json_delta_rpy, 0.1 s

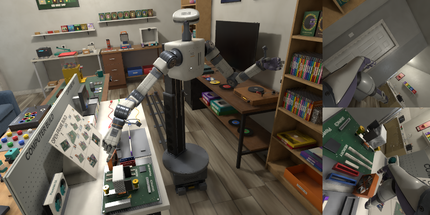R 221 -823 87, -29 -23 -93, 63 -77 -1, 67, tips 15 -8 124, 15 102 125, 6 44 74, -10 40 66, -21 39 59. L 621 32 432, -2 -98 17, -98 -1 -19, 96, tips 15 12 123, 21 -106 124, 4 -106 125, -13 -107 122, -28 -104 102. Base. Camera 1053 -1179 740, -68 59 -43, 68 73 -8

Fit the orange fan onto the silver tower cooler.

{"right": {"position": {"x": -0.1, "y": -0.4, "z": -2.9}}}
